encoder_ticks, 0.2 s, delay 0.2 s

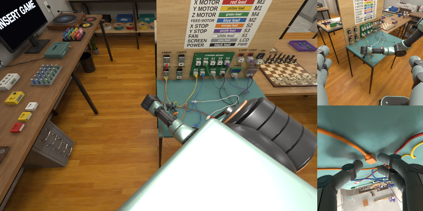R joints 11 12 76 -29 -101 33, 413 -478 22, -26 -64 -73, 81 -55 20, 23, tips 0 -20 145, 12 20 147, -12 20 147. L joints -15 146 117 45 66 147, 430 128 554, 0 -96 -29, -100 0 0, 126, tips 0 75 145, 12 -74 147, -12 -74 147. Torso joints 791. Base. Camera 109 -51 746, 45 -42 -78, -68 -73 0
2171,2189,2912,1717,904,2420,23,0,-20,145,12,20,147,-12,20,147,1882,3712,3378,2555,2796,3726,126,0,75,145,12,-74,147,-12,-74,147,791,0,0,2048

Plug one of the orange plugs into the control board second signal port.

2174,2188,2900,1716,912,2423,23,0,-20,145,12,20,147,-12,20,146,1879,3715,3376,2557,2798,3725,126,0,75,145,12,-74,147,-12,-74,147,791,0,0,2048
